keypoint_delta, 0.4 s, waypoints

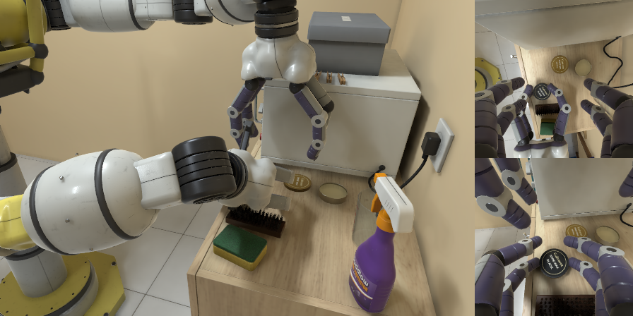R 56 457 657, 31 59 75, 92 0 -38, 48, tips 29 -39 233, 29 35 232, -29 47 234, -29 -47 234. L 104 342 672, 11 99 4, 90 -8 -43, 139, tips 29 83 235, 29 -82 235, -29 -83 234, -29 82 235. Camera 501, 0 51 86, 100 -1 0

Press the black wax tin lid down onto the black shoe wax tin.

R500500500510501495491500503t500503499i500495499m500481496r500518496 L535552472523488513510507502t500500500i500500500m500500501r500500500
